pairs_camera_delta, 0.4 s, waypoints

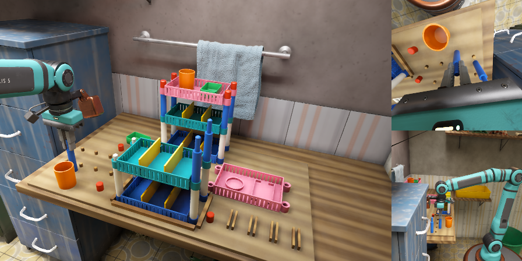R -400 47 814, -4 87 48, -94 -20 27, 12. Camera 563, 5 -88 -48

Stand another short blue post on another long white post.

position x=+1 y=-10 z=-6 rotation rx=+0.1 ry=+0.0 rz=+0.0 grip=-12
